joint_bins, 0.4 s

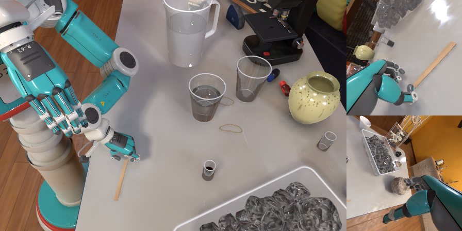R joints 123 7 -71 60 -108 99 -131, 430 -10 365, 0 0 -100, 100 0 0, 63, tips 10 -8 81, 14 69 82, 3 70 83, -8 70 80, -19 69 68. L joints 49 27 -64 107 11 -107 94, 365 94 26, 0 1 -100, -80 -60 0, 15, tips 11 -14 72, 11 -48 73, 4 -28 49, -7 -27 43, -14 -26 39. Torso joints 280. Camera 696 -82 638, -44 46 -77, 71 70 1

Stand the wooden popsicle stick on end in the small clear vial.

128 128 128 128 128 128 128 255 128 128 128 128 128 128 128 128 128 128 128 128 128 128 128 128 128 123 124 128 133 132 60 128 128 128 128 128 128 128 128 128 128 128 128 128 128 128 128
